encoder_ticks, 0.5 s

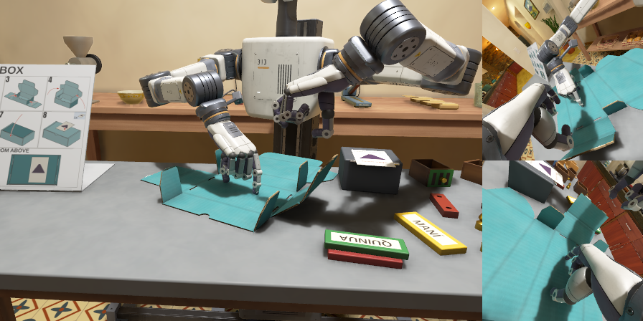R joints 78 10 -79 75 85 -64 -18, 560 106 18, -1 -7 -100, 17 98 -7, 44, tips 15 13 125, 12 100 123, 6 44 75, -10 40 66, -21 39 59. L joints 89 53 -77 75 129 -81 -65, 582 249 150, 1 -17 -98, -4 98 -17, 30, tips 16 -16 107, 16 -78 108, 6 -43 75, -10 -40 66, -22 -39 60. Torso joints 579. Base. Camera 1151 444 287, -83 -46 -31, -49 87 1
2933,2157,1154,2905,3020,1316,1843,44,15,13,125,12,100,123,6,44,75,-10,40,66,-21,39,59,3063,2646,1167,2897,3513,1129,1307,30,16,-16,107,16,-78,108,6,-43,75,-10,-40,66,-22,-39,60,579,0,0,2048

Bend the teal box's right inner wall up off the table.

2931,2153,1143,2899,3016,1305,1845,27,15,13,125,18,67,125,6,43,75,-11,40,66,-21,39,59,3063,2643,1167,2891,3513,1128,1306,29,16,-16,107,15,-78,107,6,-43,75,-10,-41,66,-21,-39,59,578,0,0,2048
